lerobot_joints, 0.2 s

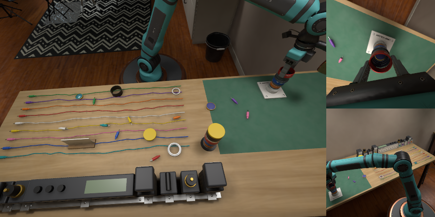R joints -61 17 86 -3 72 25, 444 684 896, 9 6 -99, -60 80 0, 58. Base. Camera 961 160 1432, -52 -5 -85, -2 100 -5
{"j1.pos": -61.5, "j2.pos": 16.6, "j3.pos": 85.8, "j4.pos": -2.7, "j5.pos": 71.7, "j6.pos": 25.4, "grip.pos": 53, "forward.pos": 0.0, "left.pos": 0.0, "turn_left.pos": 0.0}

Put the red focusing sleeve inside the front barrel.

{"j1.pos": -60.9, "j2.pos": 18.4, "j3.pos": 83.6, "j4.pos": -0.7, "j5.pos": 76.3, "j6.pos": 24.2, "grip.pos": 46, "forward.pos": -0.1, "left.pos": -0.1, "turn_left.pos": 0.0}
